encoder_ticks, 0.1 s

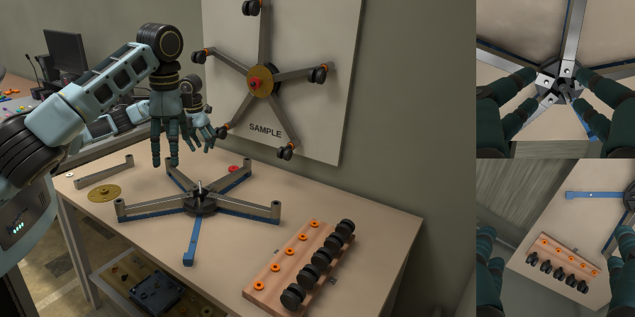R joints 130 -12 -98 29 -54 115 137, 474 33 399, 0 0 -100, 0 100 0, 112, tips 19 -66 131, 19 66 131, -19 66 131, -19 -66 131. L joints 64 69 -36 90 -100 111 -15, 479 445 202, 12 -4 -99, 87 -47 13, 37, tips 18 27 131, 19 -27 131, -19 -27 131, -19 27 131. Torso joints 621. Base. Camera 639 -623 715, -3 89 -46, 100 2 -1
3531,1907,927,2381,1431,3359,3606,112,19,-66,131,19,66,131,-19,66,131,-19,-66,131,2777,2838,1634,3068,913,3313,1880,37,18,27,131,19,-27,131,-19,-27,131,-19,27,131,621,0,0,2048

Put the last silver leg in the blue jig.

3527,1893,925,2361,1428,3363,3599,112,19,-66,131,19,66,131,-19,66,131,-19,-66,131,2777,2836,1633,3059,911,3310,1874,38,18,28,131,19,-27,131,-19,-27,131,-19,28,131,621,-2,-53,2107
